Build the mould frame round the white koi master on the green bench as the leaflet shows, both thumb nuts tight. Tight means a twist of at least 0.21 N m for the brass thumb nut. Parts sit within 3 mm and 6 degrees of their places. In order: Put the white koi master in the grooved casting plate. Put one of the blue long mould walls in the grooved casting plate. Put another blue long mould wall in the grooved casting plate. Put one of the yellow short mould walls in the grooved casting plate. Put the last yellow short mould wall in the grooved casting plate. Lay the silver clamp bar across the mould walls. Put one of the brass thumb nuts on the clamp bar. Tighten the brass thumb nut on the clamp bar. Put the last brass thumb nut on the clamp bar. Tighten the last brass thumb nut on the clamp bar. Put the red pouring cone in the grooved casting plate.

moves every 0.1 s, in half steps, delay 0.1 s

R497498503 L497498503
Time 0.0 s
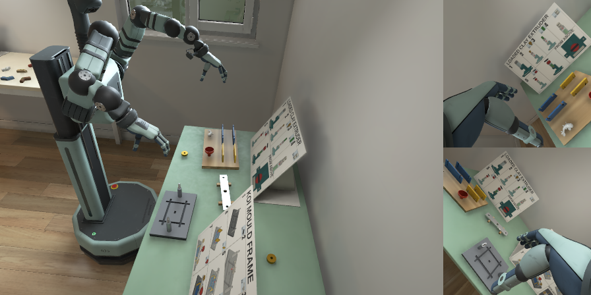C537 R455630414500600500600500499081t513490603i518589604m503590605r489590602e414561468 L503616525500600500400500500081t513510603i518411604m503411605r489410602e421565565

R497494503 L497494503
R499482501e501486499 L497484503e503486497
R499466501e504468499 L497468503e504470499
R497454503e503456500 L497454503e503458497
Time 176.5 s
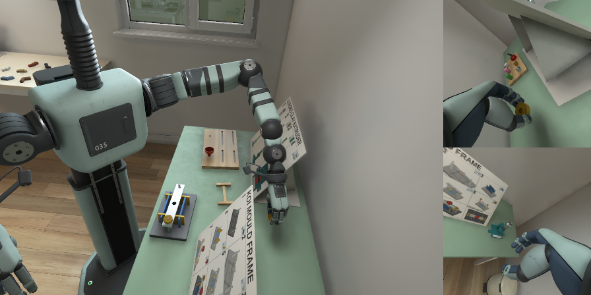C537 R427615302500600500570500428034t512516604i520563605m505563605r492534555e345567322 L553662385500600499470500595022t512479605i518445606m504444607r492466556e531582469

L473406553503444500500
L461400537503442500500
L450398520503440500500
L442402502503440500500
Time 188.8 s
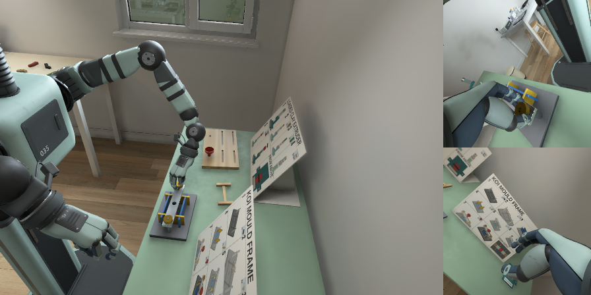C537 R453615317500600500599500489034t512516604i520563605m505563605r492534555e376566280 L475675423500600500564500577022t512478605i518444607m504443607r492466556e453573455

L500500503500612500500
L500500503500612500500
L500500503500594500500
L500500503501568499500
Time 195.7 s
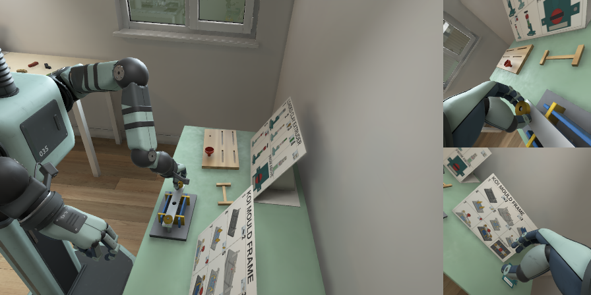C537 R452615317500600500599500489034t512516604i520563605m505563605r492534555e376566280 L476676423500600500453500412022t513479604i520444605m505444605r492466550e446570424

L500500503500612500500e508472553
L500500503500608500500
L499498501499604499500t501486496r500499498
L497500503499598499500e503472574
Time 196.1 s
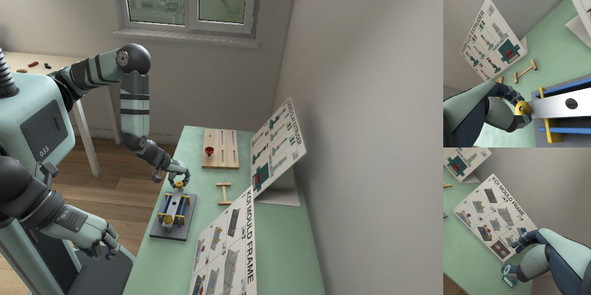C537 R452615317500600500599500489034t512516604i520563605m505563605r492534555e377566280 L476676423500600500404500471022t513479604i520444605m505444605r492466549e447565436

L497500503499586501500e500474576
L497500503499578501500
L499500501499576501500t499487497r500499499
L499498501499578501500
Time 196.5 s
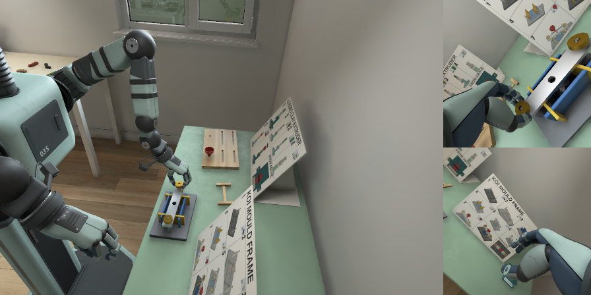C537 R453615317500600500599500489034t512516604i520563605m505563605r492534555e376567280 L476676423500600500404500529022t514478604i521443605m505444605r492465547e448561453

L499498501499578499500
L499498501499588499500
L499498501499602501500
L499498501499610501500
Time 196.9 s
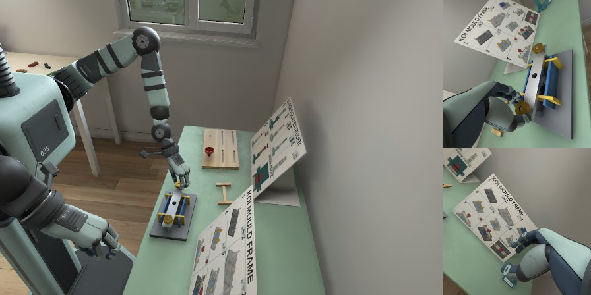C537 R452615317500600500599500489034t512516604i520563605m505563605r492534555e376567280 L476676423500600501440500580022t513478604i521444605m505444605r492464547e447564468

L499498501499614501500
L499498501500614500500
L497498503500614500500
L497498503500612500500
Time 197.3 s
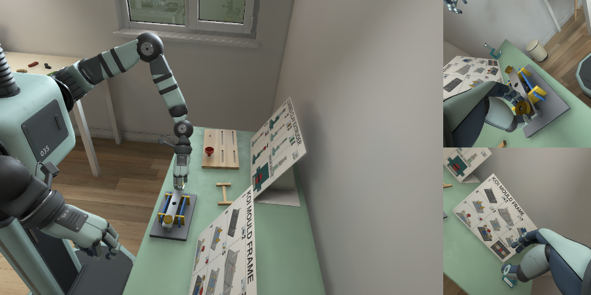C537 R453615317500600500599500489034t512516604i520563605m505563605r492534555e376567280 L476676423501600500516500599022t513478604i521444605m505444605r492464547e451569464

L497498503500612500500
L497498503500612500500
L497498503501612501500
L497498503501612501500
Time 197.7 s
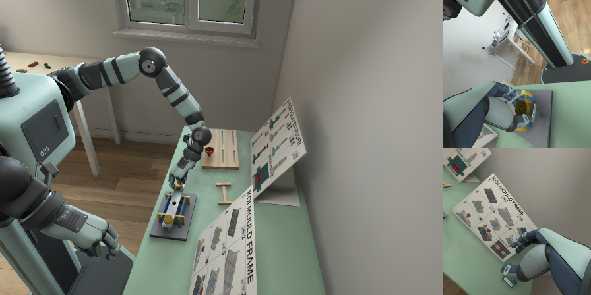C537 R453615317500600500599500489034t512516604i520563605m505563605r492534555e376567280 L476676423501600500583499556022t513478604i521444605m505443605r492464547e454577449

L497498503501612501500
L497496503500596500500t502487496i498508498m500506498
L497496503500568500500
L496498504500538500500
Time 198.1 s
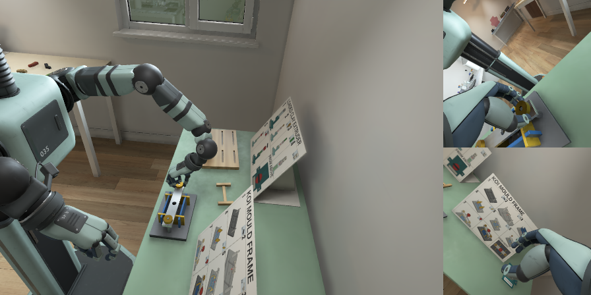C537 R453615317500600500599500489034t512516604i520563605m505563605r492534555e376567280 L476676423500600500600500492022t513478604i520443605m505444605r492464547e453581433

L497496506
hold
hold
Lt500491498i500506499m500504499
Lt500497500i500502500m500501500
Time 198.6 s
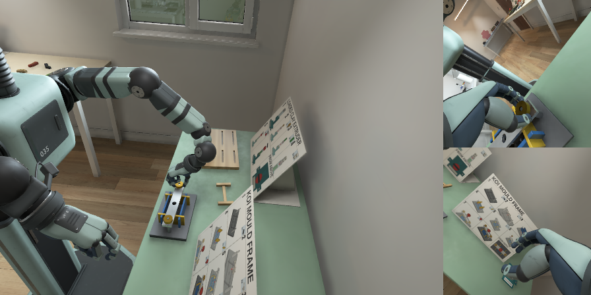C537 R453615317500600500599500489034t512516604i520563605m505563605r492534555e376566280 L476676423500600500599500485022t513479604i520444605m505444605r492464547e452582431

Lt500501500i500499500m500499500
hold
Lt501500500i500499500
Lt501501500i500499500m500499500
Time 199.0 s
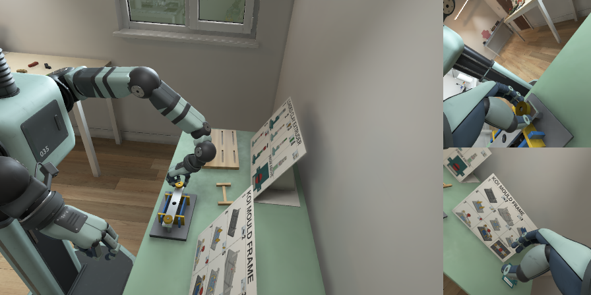C537 R452615317500600500599500489034t512516604i520563605m505563605r492534555e376566280 L476675423500600500599500485026t513481605i520442606m505442605r492464547e452581431

L499500501t501503500i500496500m500497500
Lt501504500m500496500
Lt500503500
Li500498500r500501503
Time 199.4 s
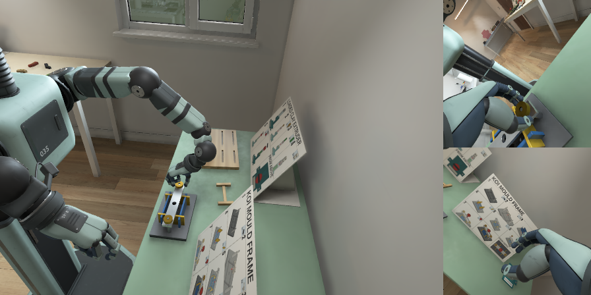C537 R453615317500600500599500489034t512516604i520563605m505563605r492534555e376566280 L476675423500600500599500486033t514484605i520439606m505438605r492464547e452582431

L496500501500496500500t499500500r500501504
L497500503500478500500r500501504
L497498503500452500500r500501505
L497498503499422499500r500501505
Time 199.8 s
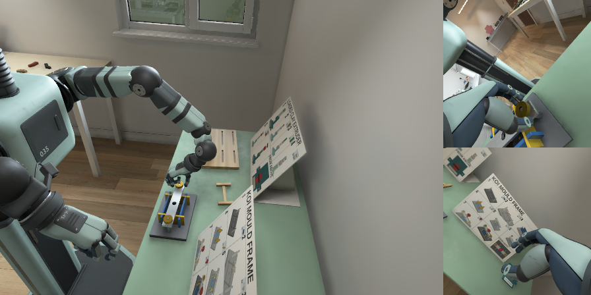C537 R452615317500600500599500489034t512516604i520563605m505563605r492534555e376567280 L476676423500600500600500502034t513484605i520437606m505438605r492466551e453581436

L497500503499400499500
L497498503499390499500
L499498501500388500500e494468590
L499498501500388500500
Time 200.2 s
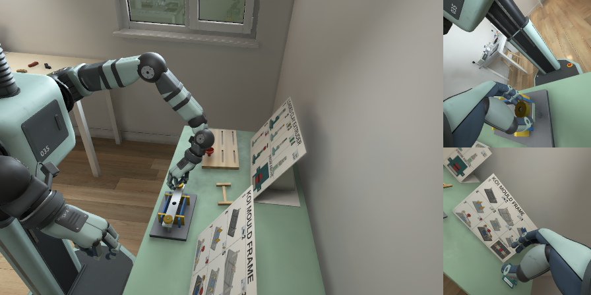C537 R453615317500600500599500489034t512516604i520563605m505563605r492534555e376567280 L476676423500600501571499571034t513484605i520437606m505438605r492466555e454575453

L499498501499388499500
L499498501499390499500
L499498501499390499500
L499498501499388499500
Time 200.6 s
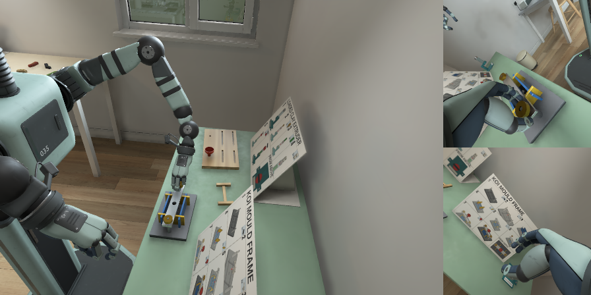C537 R452615317500600500599500489034t512516604i520563605m505563605r492534555e376567280 L476676423500600500498500600034t513484605i520437606m505438605r492466555e449567467

L499498501499388499500
L500500500500388500500
L500500500501390499500
L500498500501404499500e503488453
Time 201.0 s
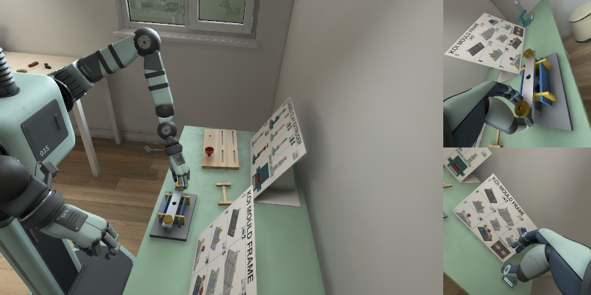C537 R452615317500600500599500489034t512516604i520563605m505563605r492534555e376566280 L476676423499600500426499568034t513484605i520437606m505438605r492466555e447563467

L500498500501416499500
L500500503501422499500
L500500500500426497500
L500500500500426497500
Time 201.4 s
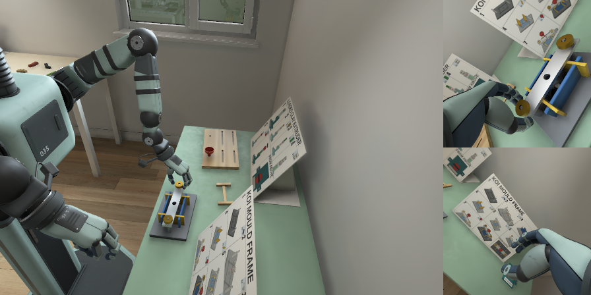C537 R452615317500600500599500489034t512516604i520563605m505563605r492534555e376566280 L476676423500600500401500517034t513484605i520437606m505438605r492466555e448562450

L500498500501422499500e500520412
L501498501500408500500
L500500503500394500500
L500500503501386499500
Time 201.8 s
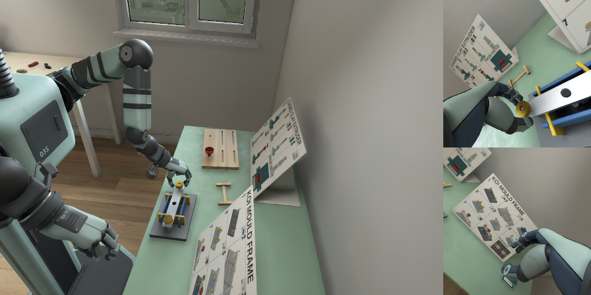C537 R452615317500600500599500489034t512516604i520563605m505563605r492534555e376566280 L476675423500600499411500455034t513484605i520437606m505438605r492466555e447566434

L497500500501384499500
L497500500500386500500
L497500500500386500500
L497500503500388500500
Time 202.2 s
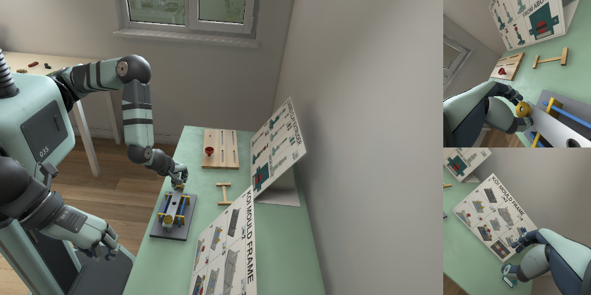C537 R452615317500600500599500489034t512516604i520563605m505563605r492534555e376566280 L476675423501600500473500404034t513484605i520437606m505438605r492466555e448574426

L496500501499394501500e504542475
L497500500499418501500
L497498500500448500500
L496498501500474500500
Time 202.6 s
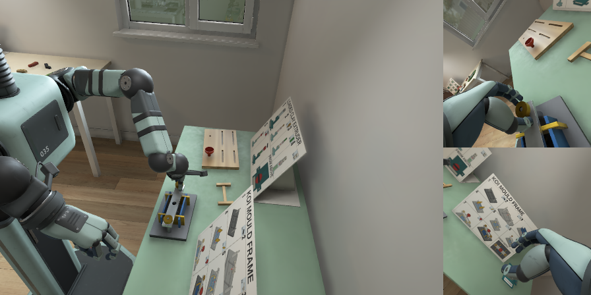C537 R453615317500600500599500489034t512516604i520563605m505563605r492534555e376566280 L476676423501600500533500405034t513484605i520437606m505438605r492466555e449581423

hold
hold
hold
Lt500497500i500503500m500502500
Lt500495500i500506500m500505500
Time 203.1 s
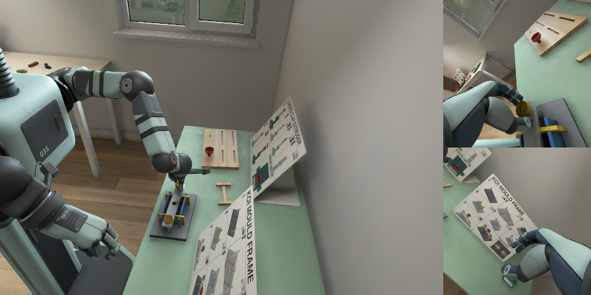C537 R452615317500600500599500489034t512516604i520563605m505563605r492534555e376566280 L476675423500600500536500407033t513484605i520438606m505438605r492466555e449582424

Lt500495500i500506500m500505500
Lt500495500i500506500m500505500
Lt500495500i500501500m500506500
Lt500496499i500503499m500502499
L499500501t500491497i499506498m500504498r500500498
